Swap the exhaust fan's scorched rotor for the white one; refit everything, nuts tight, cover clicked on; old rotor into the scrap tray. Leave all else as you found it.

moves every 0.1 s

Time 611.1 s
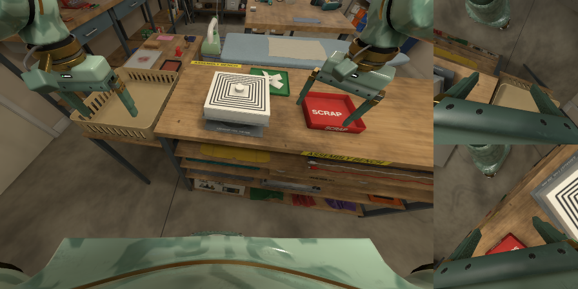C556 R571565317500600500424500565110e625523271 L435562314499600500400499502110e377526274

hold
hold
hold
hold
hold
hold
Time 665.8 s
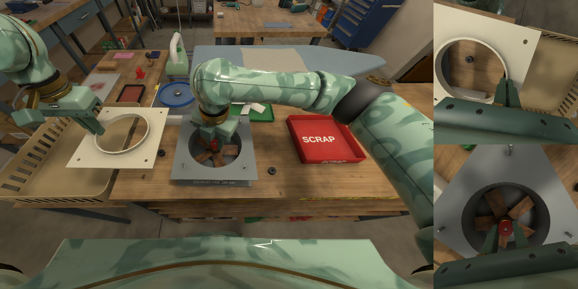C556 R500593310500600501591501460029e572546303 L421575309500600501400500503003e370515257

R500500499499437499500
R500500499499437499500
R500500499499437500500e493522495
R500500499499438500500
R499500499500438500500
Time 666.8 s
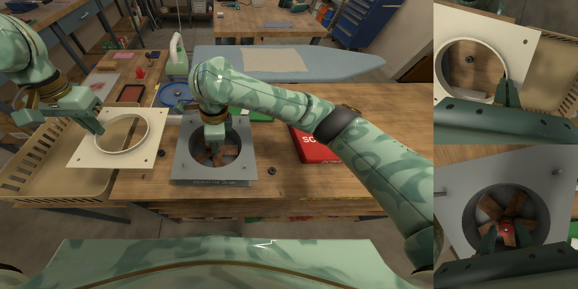C556 R500593309500600500501500600041e569558300 L421575309500600501400500503003e370515257

R501499499500558500500
R500499500500563500500e505478506
R500499500500562500500
R500499500500562500500
R501499499500562500500e503479503
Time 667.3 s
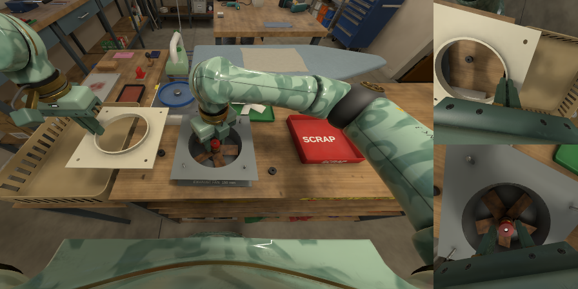C556 R500592309500600500589500547041e571546303 L421575309500600501400500503003e370515257

R501499499500563500500
R500499499500563500500
R500499500501562499500
R500499500501562499500e499481502
R500499500500563500500
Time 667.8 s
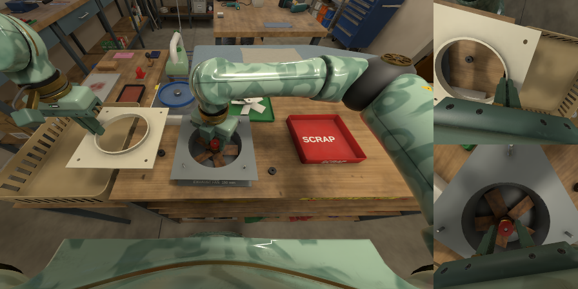C556 R500592310501600501580500440041e572535304 L421575309500600501400500503003e370515257

R500500499500563501500
R501499500500562500500
R500499499500562500500
R500499500500562500500
R500499500500562500500
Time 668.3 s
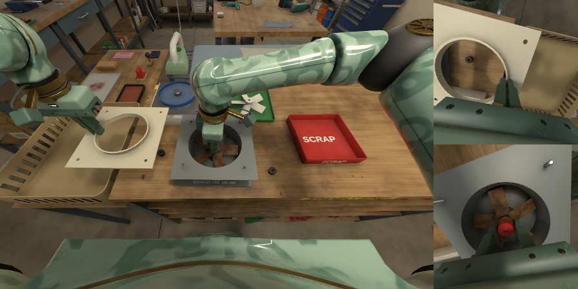C556 R500592309500600500492500400041e571524304 L421575309500600501400500503003e370515257

R501499500500563500500
R501499499500563500500
R500499499500562500500
R500499499500562500500e492481496
R500499500501562500500
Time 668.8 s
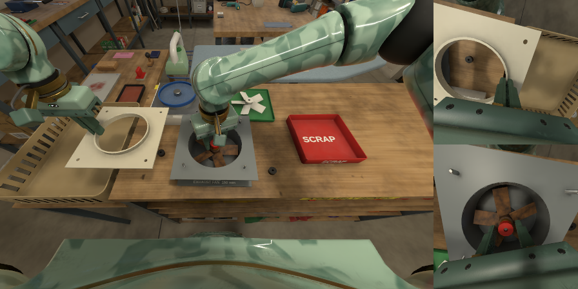C556 R500592309500600500403500475041e567512302 L421575309500600501400500503003e370515257

R500499500501562500500
R500499500500558500500
R500499500500538500500
hold
R501500499
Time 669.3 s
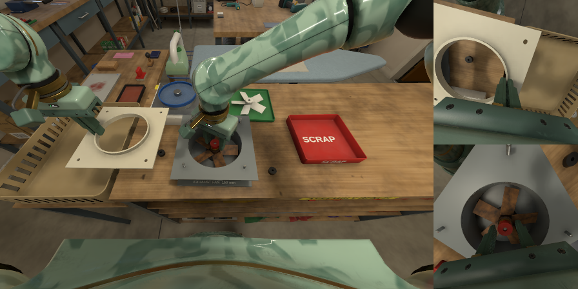C556 R500592310500600500414500551041e563504300 L421575309500600501400500503003e370515257

hold
R500500499500496500460
R500499499500475500500
R500499499500452500500
R500499499499440500500
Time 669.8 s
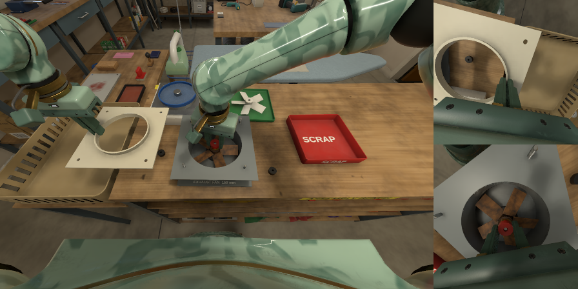C556 R500592309500600500402500519028e565508301 L421575309500600501400500503003e370515257

R500499499499437500500
R500499499499437500500
R501499499499438500500
R501499499499438500500
R501499499499437500500
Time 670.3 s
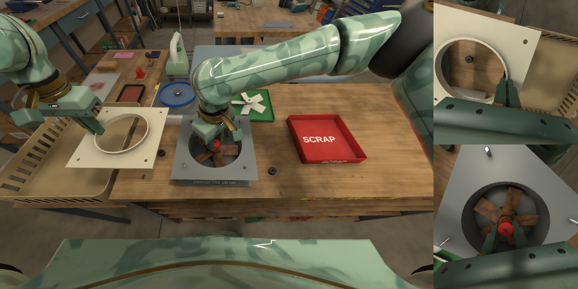C556 R500592309500600500440500420028e570520303 L421575309500600501400500503003e370515257

R501499499499437500500
R501500499499438500500
R501500499499438500500
R501500499499437500500
R501500499499437500500
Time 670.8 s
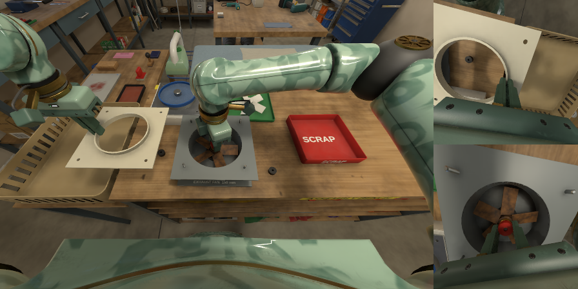C556 R500592309500600501536501407028e572531304 L421575309500600501400500503003e370515257

R501500500499438500500e501524499
R501500500499438499500
R501500500499437499500
R500500500499437500500
R500500500500438500500e497523498
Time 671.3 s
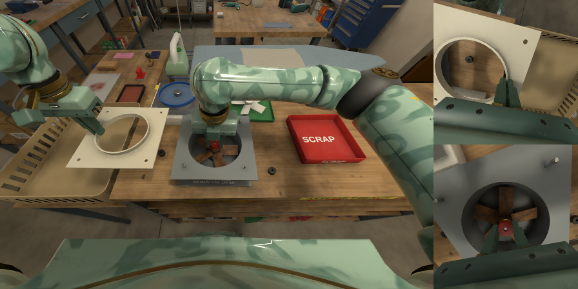C556 R500592309500600500600500493028e572542304 L421575309500600501400500503003e370515257

R500500500500438500500
R500500500500437500500
R499500500500437500500e494522495
R499500500500437500500
R499500499500437500500
